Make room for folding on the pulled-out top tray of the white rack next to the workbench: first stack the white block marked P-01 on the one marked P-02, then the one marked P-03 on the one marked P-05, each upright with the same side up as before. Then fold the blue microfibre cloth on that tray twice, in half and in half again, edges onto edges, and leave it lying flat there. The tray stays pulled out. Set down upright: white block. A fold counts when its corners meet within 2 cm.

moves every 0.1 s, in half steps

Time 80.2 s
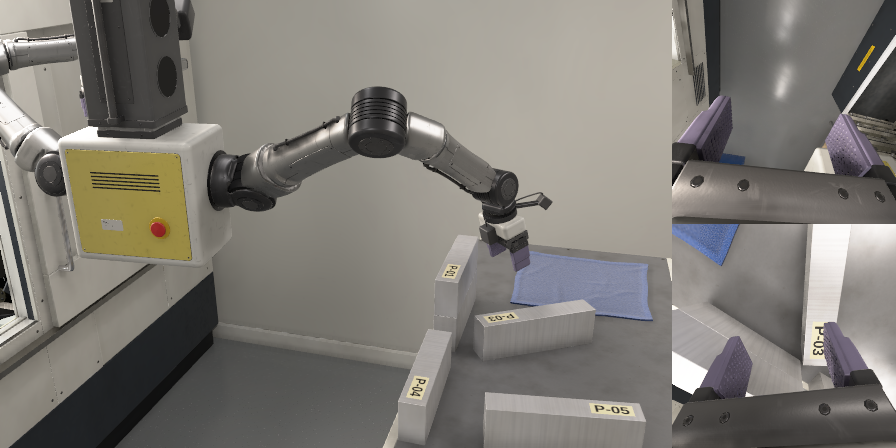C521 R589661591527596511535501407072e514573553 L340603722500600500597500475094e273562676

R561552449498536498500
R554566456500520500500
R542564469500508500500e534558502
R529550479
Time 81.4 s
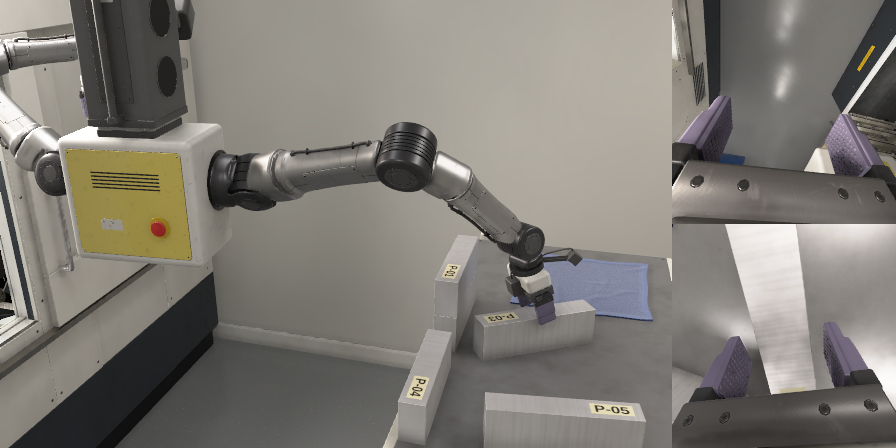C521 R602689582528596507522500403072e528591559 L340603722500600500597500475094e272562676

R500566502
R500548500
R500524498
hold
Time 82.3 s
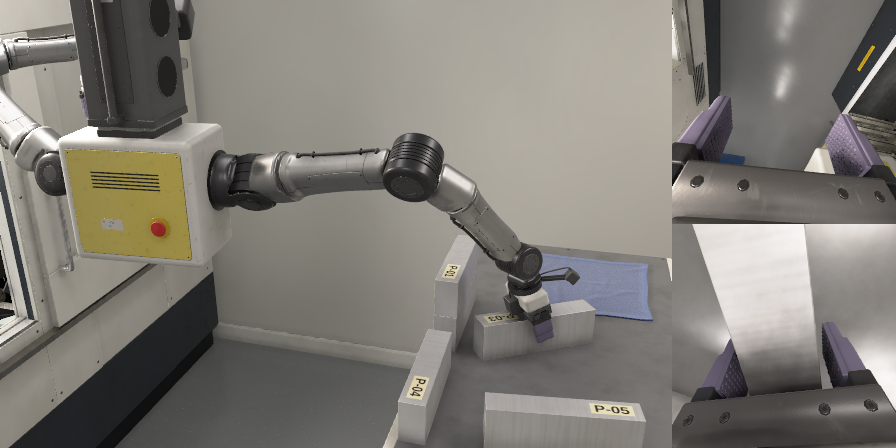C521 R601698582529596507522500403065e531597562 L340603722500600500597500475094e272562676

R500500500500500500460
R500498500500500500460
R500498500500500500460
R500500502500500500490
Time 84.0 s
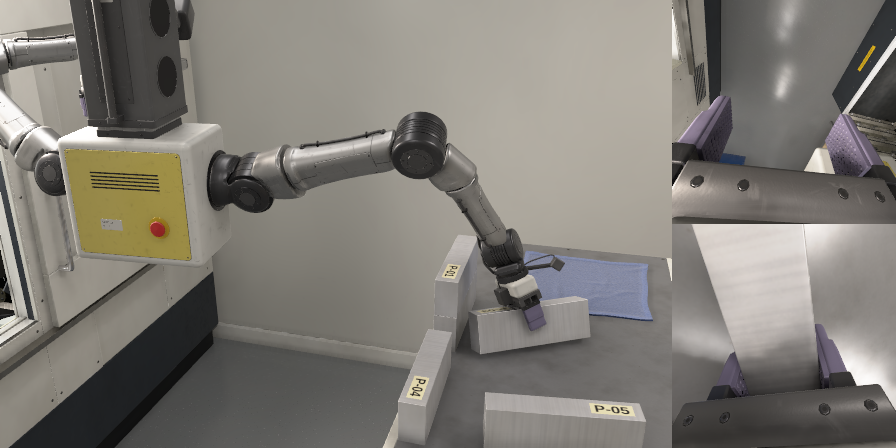C521 R599696585535590476520467408050e536590577 L339603723500600500597500475094e273562676

R505410462492506497500
R508396453497506496500
R502384456499506496500
R500390454499508496500
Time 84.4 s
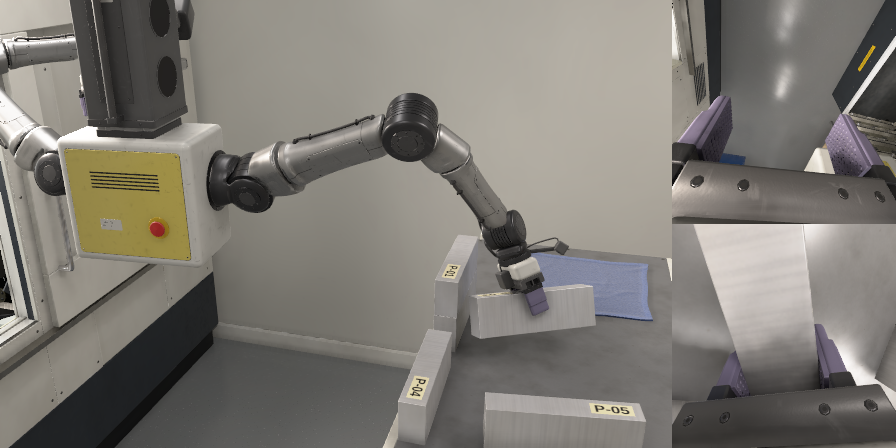C521 R598681577533590472517465408050e530579573 L339602722500600500597500475094e273562676

R501404444497508496500e462456469
R499428427496510498500e468474468
R495446413498512498500
R494460404499514496500
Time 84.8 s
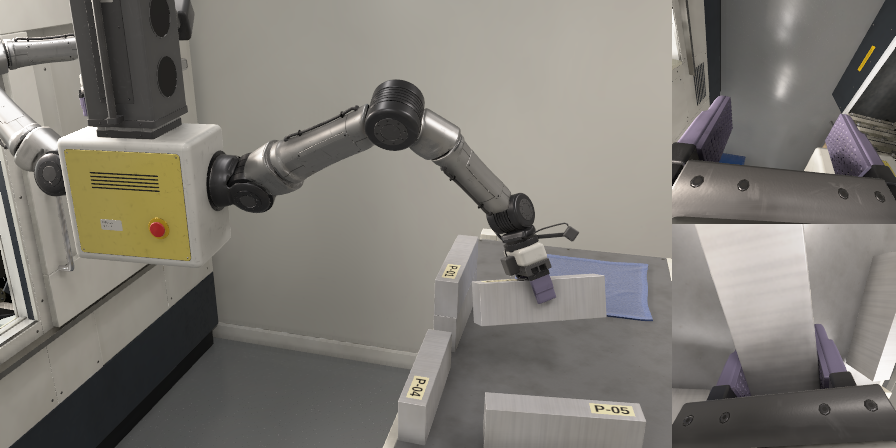C521 R597669562532590469510464407050e523572565 L339603723500600500597500475094e273562676

R492472402498514498500
R490478402498514500500
R491478400496514498500
R491476400496516498500
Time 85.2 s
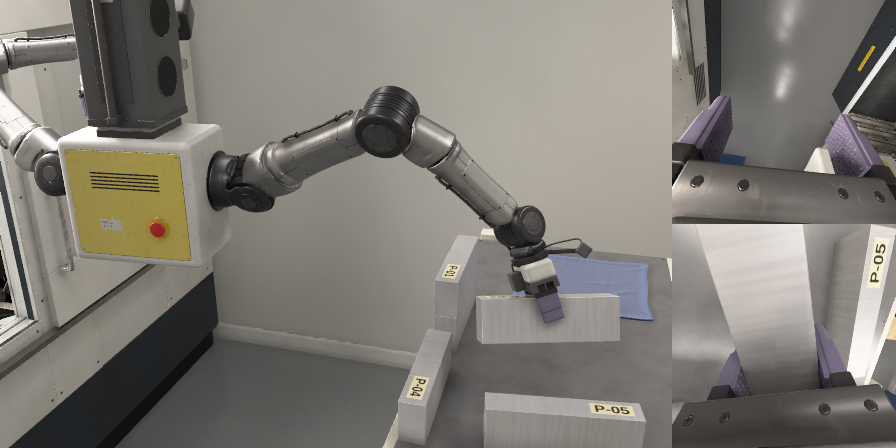C521 R595669540529590466500465407050e519574558 L339602723500600500597500475094e273562676

R491476400498516498500
R490476402498514498500
R490476402496514498500e479518463
R492476406496514499500
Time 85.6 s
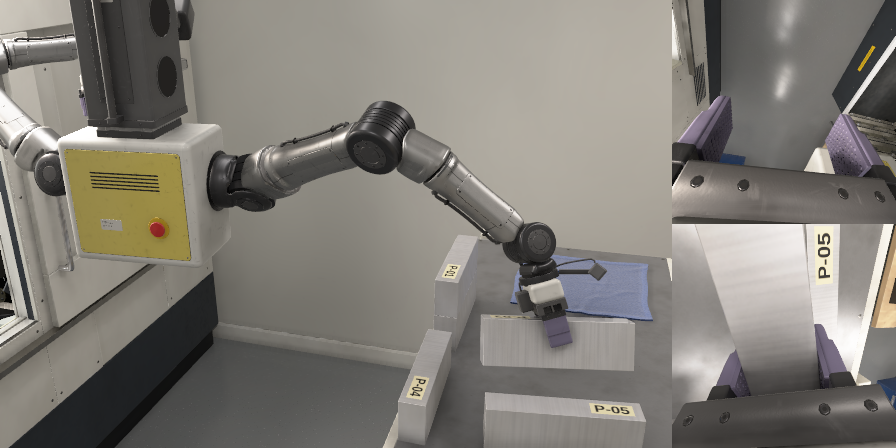C521 R592669519525590463489465407050e515580550 L339602723500600500597500475094e273562676

R493478412496512499500
R496488435
R499496460498504498500
R502492482498502498500
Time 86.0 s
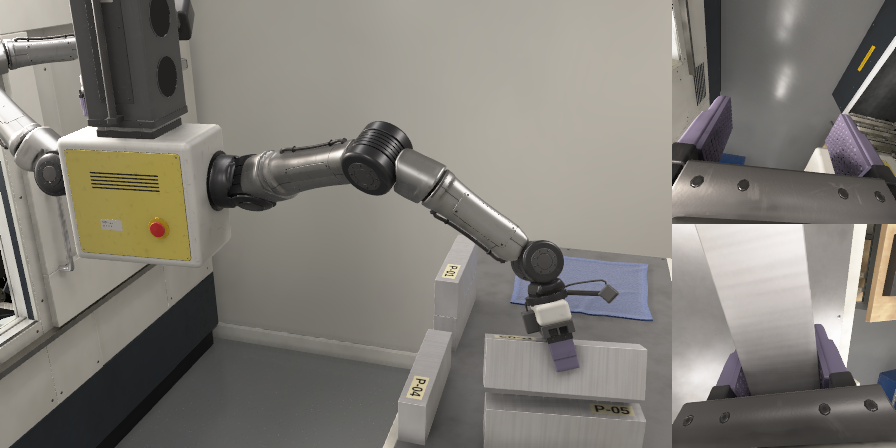C521 R591671504522590462484465408050e514587544 L339602723500600500597500475094e273562676

hold
hold
hold
hold
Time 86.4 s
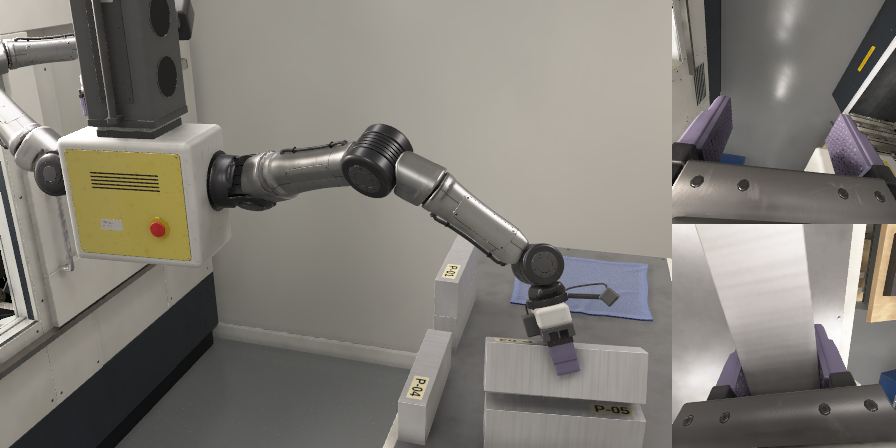C521 R591671504522589461483464408050e514588544 L339602723500600500597500475094e273562676

hold
R506478499
R508476497496500499500
R509474495
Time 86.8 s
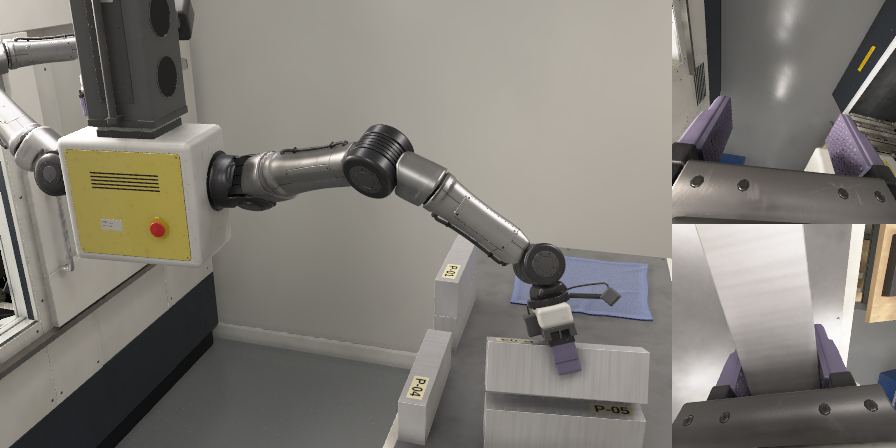C521 R591671504522589461483464408050e514588544 L339602723500600500597500475094e273562676

hold
hold
hold
R504490499500500498500
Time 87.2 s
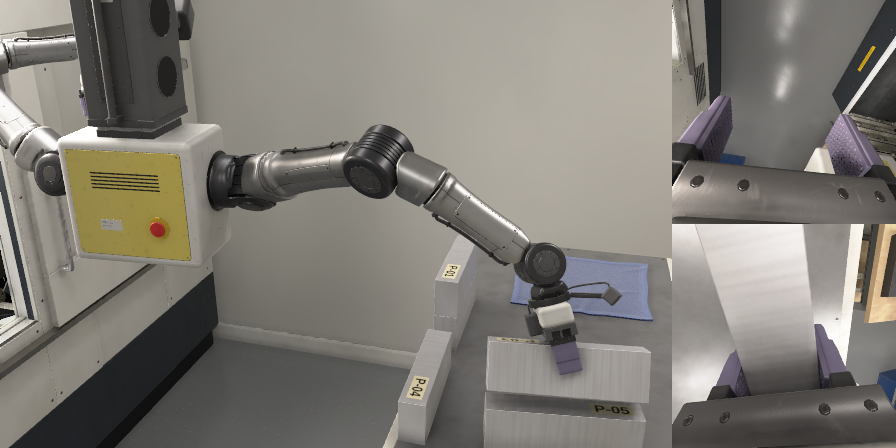C521 R592671503523589461483464408050e514588544 L339602723500600500597500475094e273562676

R502502496506500499500
R501500494515500496500
R502488488523500493500
R502480482527500491500
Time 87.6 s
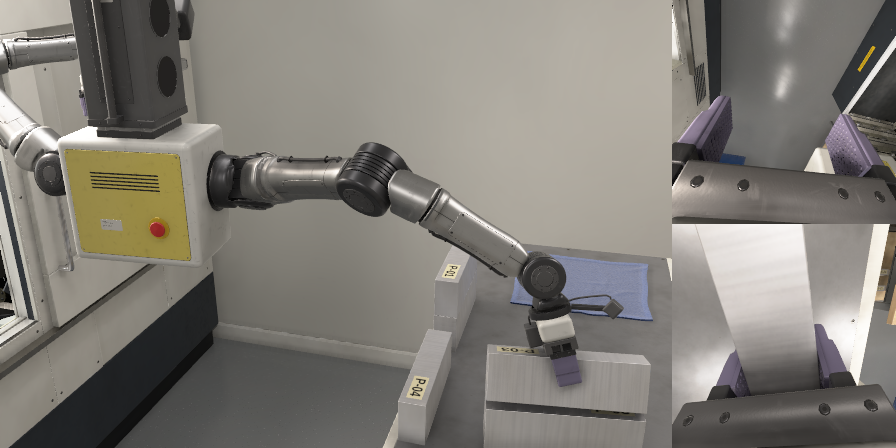C521 R591674502525594475483478404050e511595539 L339602723500600500597500475094e273562676

R502482484527502493500
R502486486527502493500
R506502487527500493522
R503500490517500494500
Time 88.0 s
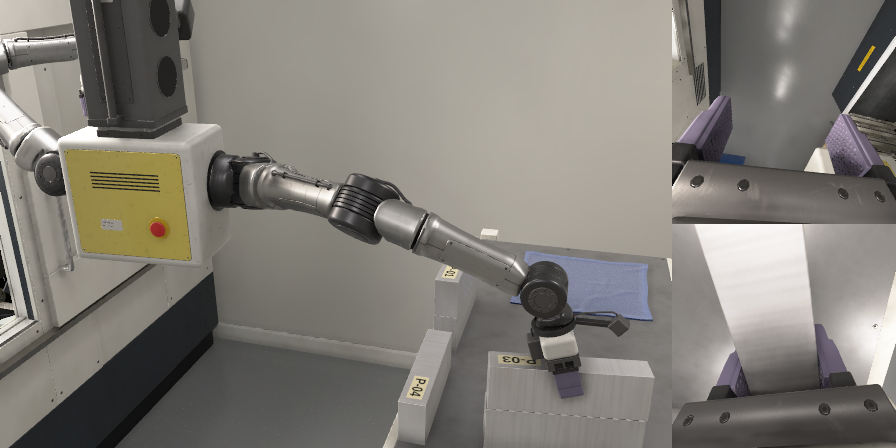C521 R591676499529596495483500402050e507606533 L339603722500600500597500475094e273562676

hold
R502494500
hold
hold
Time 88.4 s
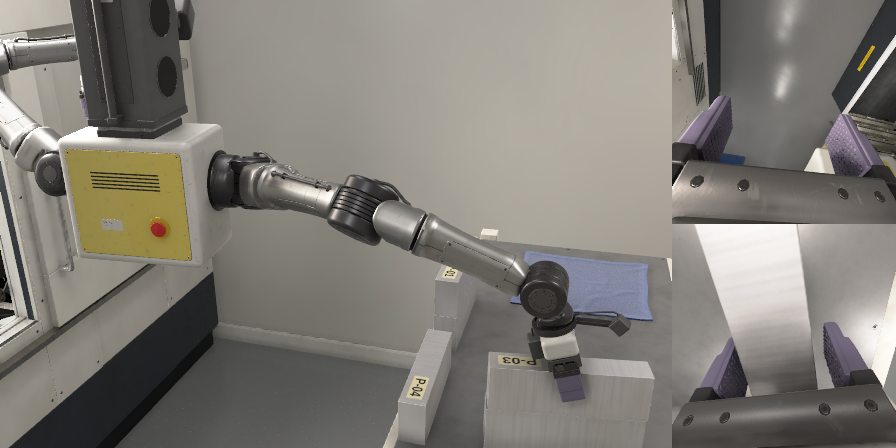C521 R591675499529596495482500402072e506606532 L340603722500600500597500475094e272562676

hold
hold
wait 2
R500502502
R498504504
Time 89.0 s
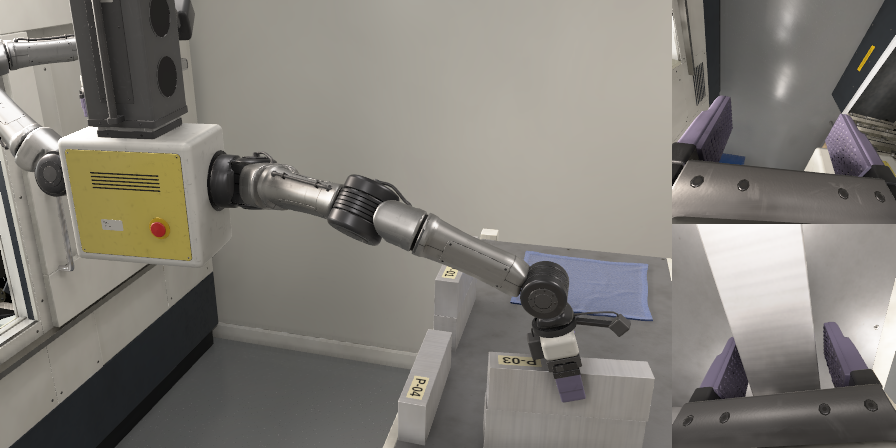C521 R591676499529596495482500402072e507606533 L340603722500600500597500475094e273562676

R495504505
hold
hold
hold
R500468500
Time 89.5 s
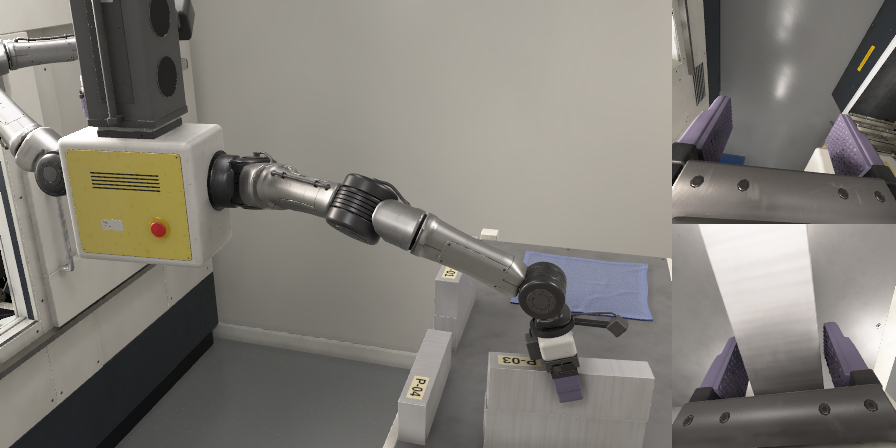C521 R591676499529596495482500402072e506606532 L340603722500600500597500475094e273562676

R502436502500500500522
R503414510500498502500
R505416527499496504500
R511444558499490506500
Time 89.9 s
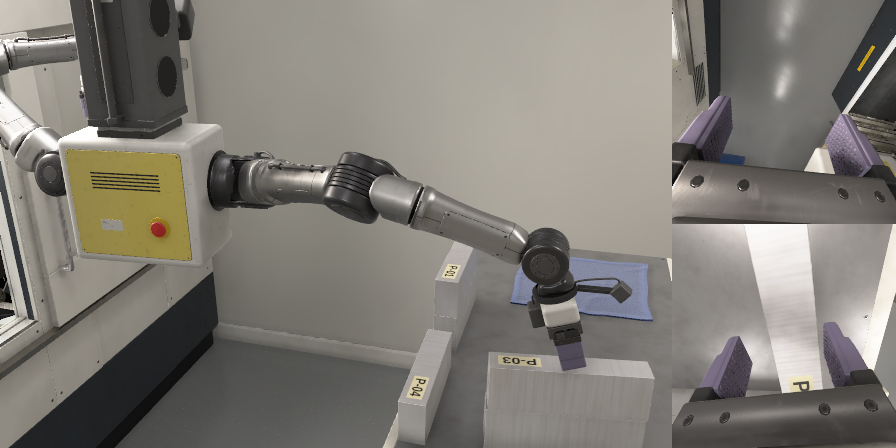C521 R591660502528596495484499401072e505595534 L340603722500600500597500475094e273562676

R517480589501484508500
R521500604501482510500
R521502604499484510500e523478525
R519504605499484510500
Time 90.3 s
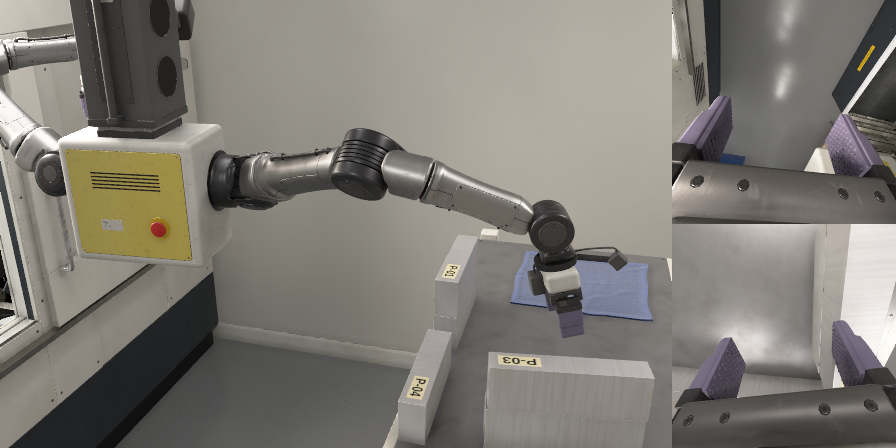C521 R595657523522598497496498400091e508587539 L340603722500600500597500475094e273562676

R519504603501482510500
R519504603501482510500
R519504605499482510500
R519504603499482510500
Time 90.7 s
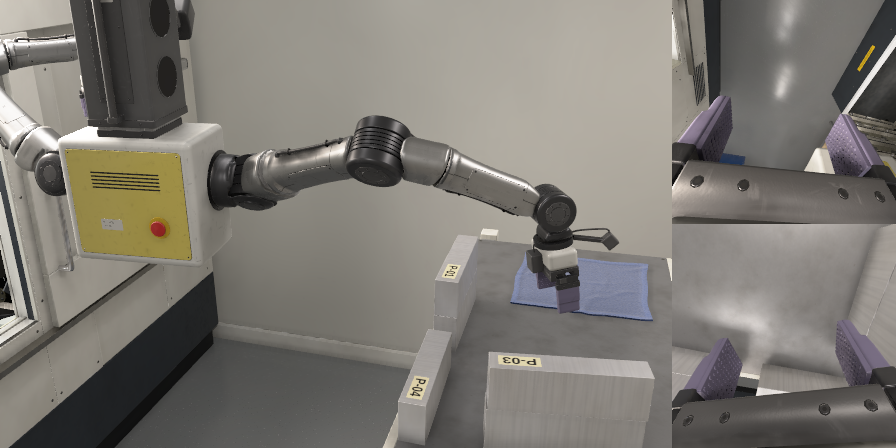C521 R599658546514599498509497400094e515584547 L340603722500600500597500475094e273562676

R519502603501482510500
R519502603500482512500
R519504603498484512500
R519504603499484510500e539518543
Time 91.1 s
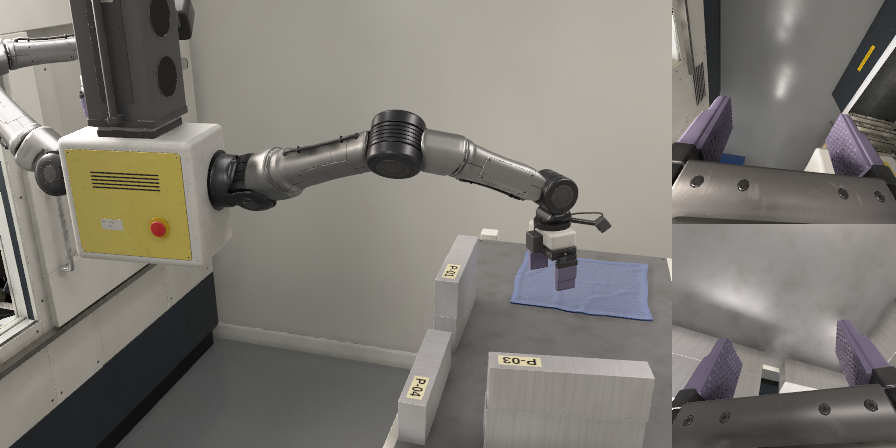C521 R602659569506600499523498403094e524584557 L340603722500600500597500475094e273562676

R519502601499482510500
R519504601499482510500
R519508603501484508500
R519520601501486508500
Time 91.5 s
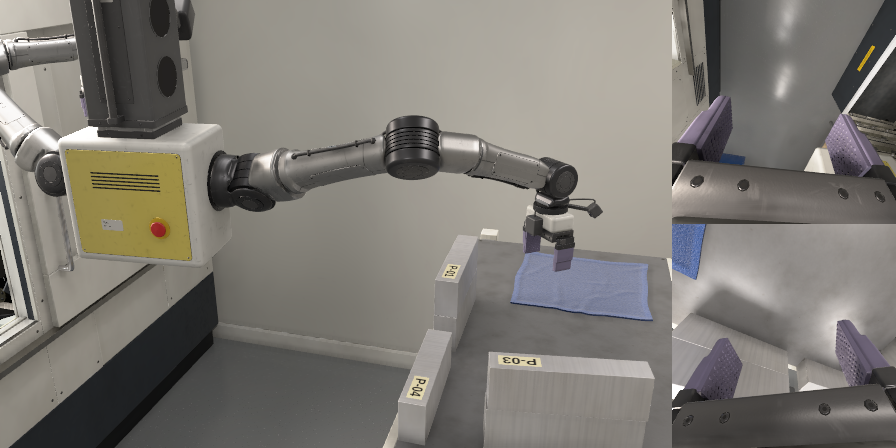C521 R606660592499600499535499406094e532590568 L340603722500600500597500475094e273562676

R520532597499490506500
R519546591499494504500
R517556585500496502500
R516564581
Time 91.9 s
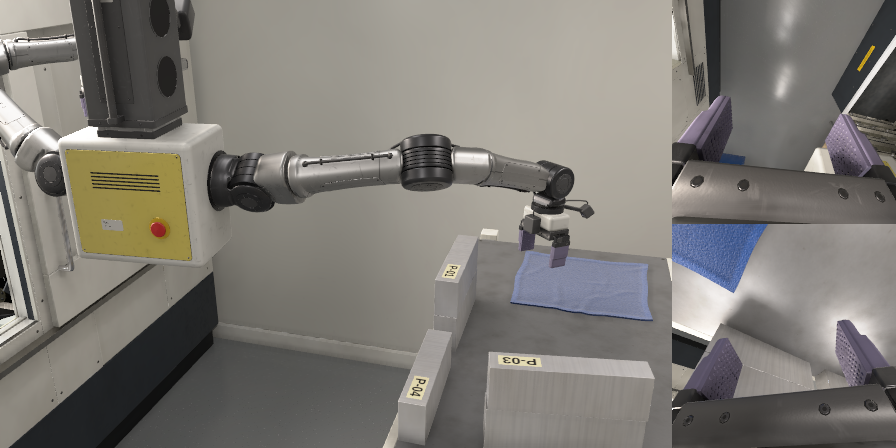C521 R610669612495600498541500409094e540602580 L340603722500600500597500475094e273562676

R516568581
R516570579
R515568574
R512556564
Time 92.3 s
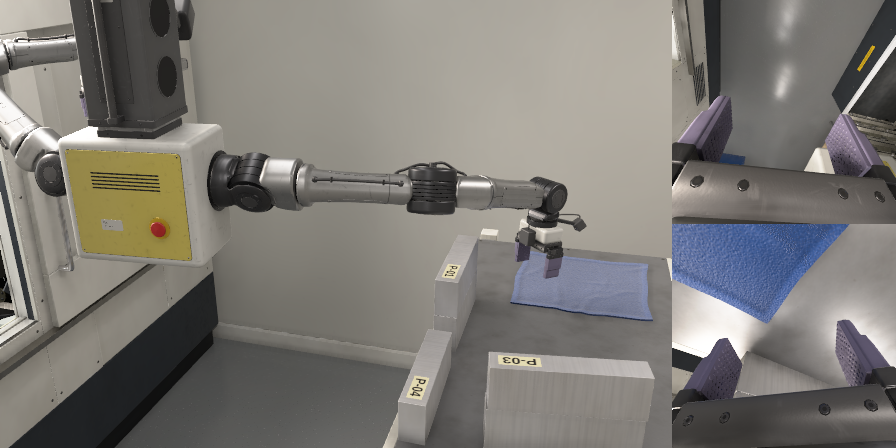C521 R613684629495600498541500409094e544621593 L340603722500600500597500475094e273562676

R510542548
R507522525
R503506508
hold
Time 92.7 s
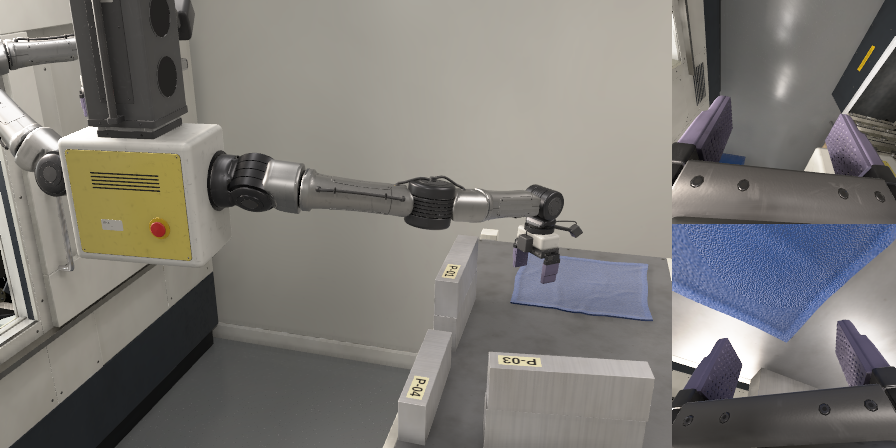C521 R614690636495600498541500409094e545629600 L340603722500600500597500475094e273562676

hold
R513522506505500491500
R527544511508500483500
R525560511506500483500
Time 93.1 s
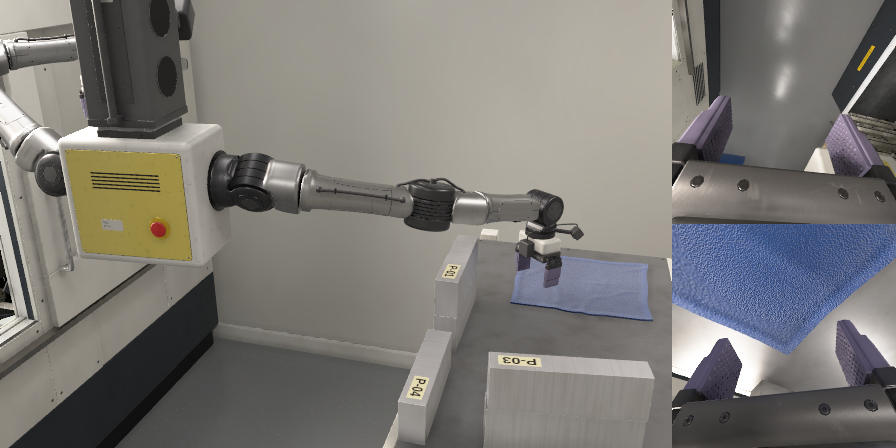C521 R617695637501600501541500409094e544632602 L340603722500600500597500475094e273562676

R523562509506500485500
R513554506505500491500
R502540498
R487520476
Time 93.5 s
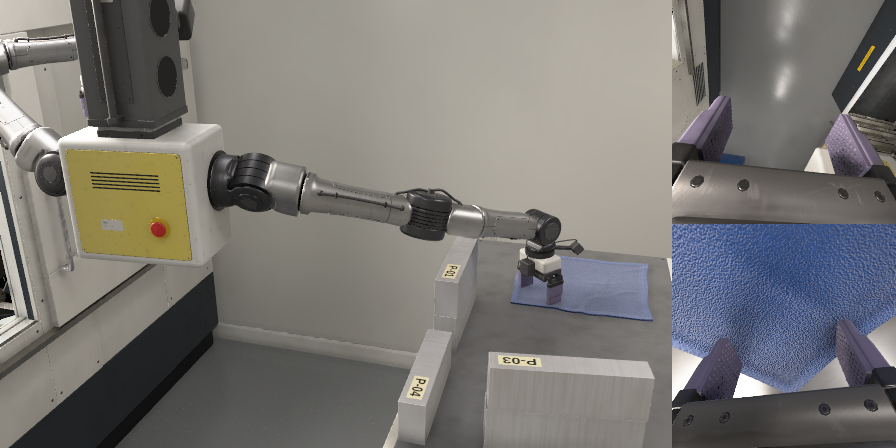C521 R620706638508600504541501409094e543638606 L340603722500600500597500475094e273562676

R469506456498500500500
R453504440498502502500
R448504435499502504500
R446504431499502506500
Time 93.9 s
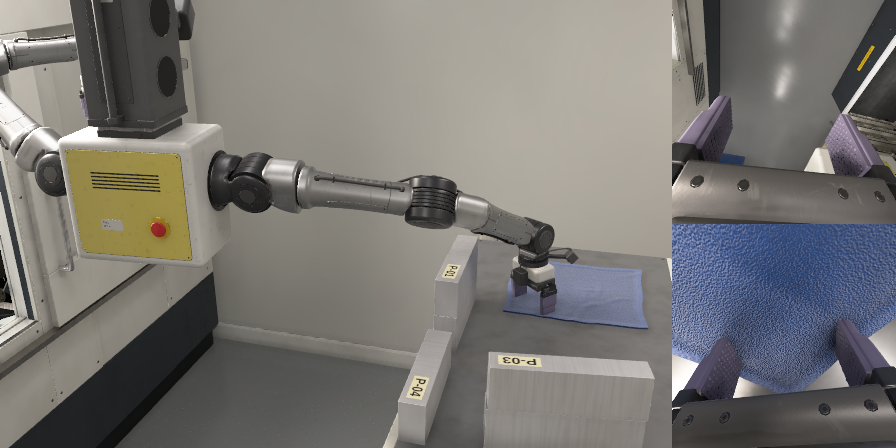C521 R612707627508600504540500408094e544623591 L340603722500600500597500475094e273562676

R444504430497502506500e495414475
R444504430497502506500e491428477
R444504430
R445504428499502504500
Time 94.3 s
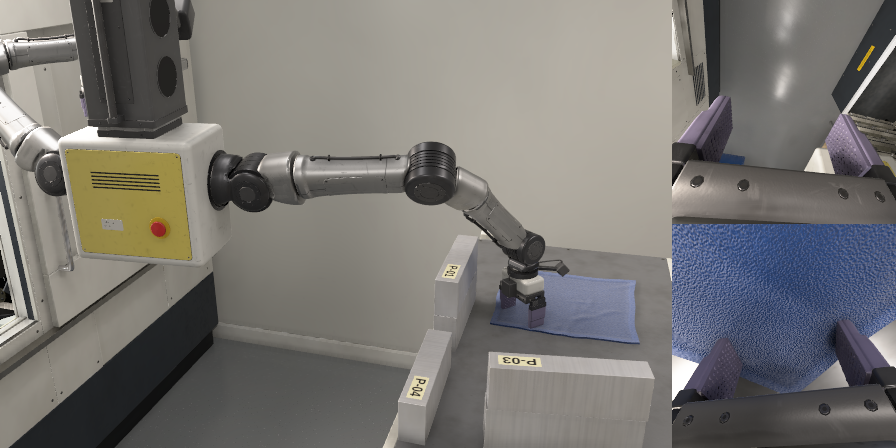C521 R601707612505600502539500408094e542606586 L340603722500600500597500475094e272562676

R443504428497504506500
R442504430
R444504430499502504500
R444504430499502506500
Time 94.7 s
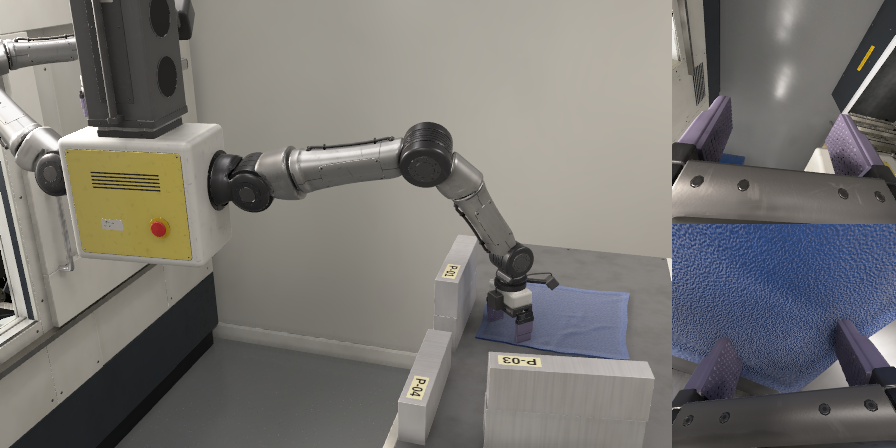C521 R590707596503600501537500407094e540596582 L340603722500600500597500475094e272562676

R446504433497502506500
R451504441
R462500453499502504500
R483478472
